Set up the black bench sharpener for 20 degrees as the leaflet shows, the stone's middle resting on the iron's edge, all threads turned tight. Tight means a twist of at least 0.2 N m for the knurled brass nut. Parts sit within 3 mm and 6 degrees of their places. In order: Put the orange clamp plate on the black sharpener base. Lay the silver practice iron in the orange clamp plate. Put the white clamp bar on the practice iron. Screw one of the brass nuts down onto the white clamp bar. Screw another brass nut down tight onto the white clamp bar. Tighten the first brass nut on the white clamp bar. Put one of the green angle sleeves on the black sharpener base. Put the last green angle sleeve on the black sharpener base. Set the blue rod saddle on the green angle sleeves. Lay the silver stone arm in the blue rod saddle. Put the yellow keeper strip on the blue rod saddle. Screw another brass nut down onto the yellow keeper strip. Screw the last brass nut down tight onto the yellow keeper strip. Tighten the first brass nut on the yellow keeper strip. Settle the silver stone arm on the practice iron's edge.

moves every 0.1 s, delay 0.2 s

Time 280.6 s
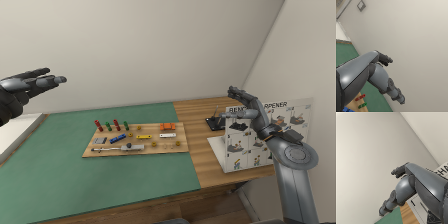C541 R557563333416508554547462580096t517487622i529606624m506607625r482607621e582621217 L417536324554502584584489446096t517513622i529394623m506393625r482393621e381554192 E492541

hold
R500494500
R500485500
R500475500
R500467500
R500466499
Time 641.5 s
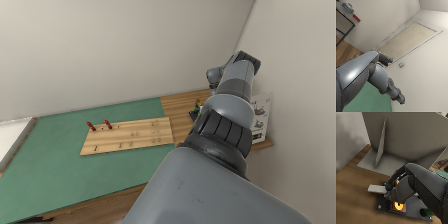C547 R591640392527596508509506401013t516526623i525565625m506545564r486543556e563548341 L373534227472502596595489528096t517513622i529394623m506393625r482393621e449554113 E443548

Rm500500506r500498508
Rm500500506
Rm500499505r500500504
Rm500499504
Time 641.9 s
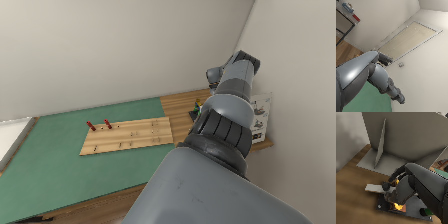C547 R591640392527596508509506401022t516521623i526573625m506544569r487541562e563548341 L373534227472502596595489528096t517513622i529394623m506393625r482393621e449554113 E443548

Rm500500502
Rr500500501
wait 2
R502501501
R504501501
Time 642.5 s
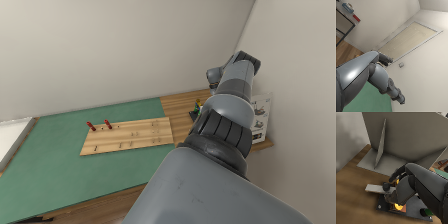C547 R591640392527596508509506401022t516520623i526573625m506544574r487540567e563548341 L373534227472502596595489528096t517513622i529394623m506393625r482393621e449554113 E443548

R505501501
R504501501501500500500
R502501500
R501500500
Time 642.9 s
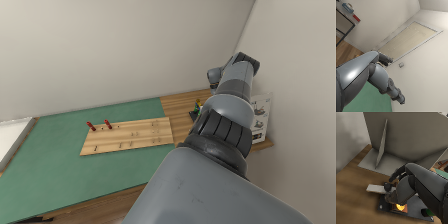C547 R592640393527596508509506401022t516520623i526573625m506544574r487540567e563549342 L373534227472502596595489528096t517513622i529394623m506393625r482393621e449554113 E443548

hold
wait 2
Rt501505500i500495500
hold
Ri499495500
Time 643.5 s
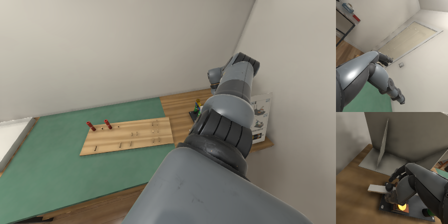C547 R593640393527596509509506401022t516520623i526573625m506544574r487540567e563549341 L373534227472502596595489528096t517513622i529394623m506393625r482393621e449554113 E443548

Rt500504500i499494500
Ri500494500
Rt500503500i500494500
Rt500503500i500498500
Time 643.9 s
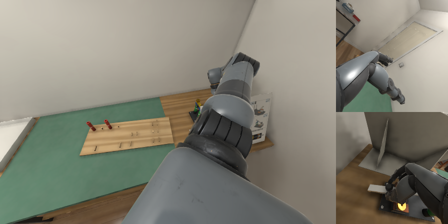C547 R593640393527596509509506401013t517526623i525566625m506544574r487540567e563549342 L373534227472502596595489528096t517513622i529394623m506393625r482393621e449554113 E443548

Rt500501500i500497499
Rt500505499i499493498m500500499r500500499
Rt501509498i499489497m500500497r500500497
Rt501510497i499489496
Rt501511497i499489496m500500497r500500497
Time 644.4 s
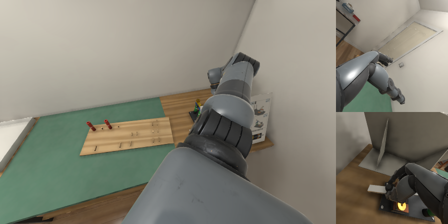C547 R593640393527596509509506401010t517527624i525563625m506544574r487540567e563549342 L373534227472502596595489528096t517513622i529394623m506393625r482393621e449554113 E443548

Rm500500497r500500497
R500500500t502511498i499490497m500500497r500500497
Rm500500497r500500497
R499499500
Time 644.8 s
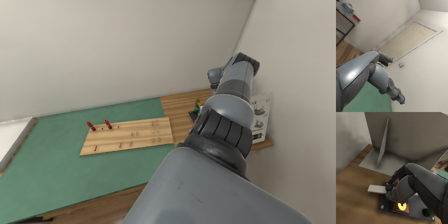C547 R593640393527596509509506401009t516527623i525561625m506544570r487540563e563549341 L373534227472502596595489528096t517513622i529394623m506393625r482393621e449554113 E443548

R497499499i499489497m500500497r500501497
R496498499
R496498499
R496499499m500501498r500501498
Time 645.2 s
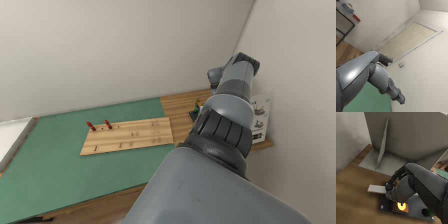C547 R592640393527596509509506401009t516528623i525562625m506544567r487541559e563548341 L373534227472502596595489528096t517513622i529394623m506393625r482393621e449554113 E443548

R497499499
hold
hold
hold
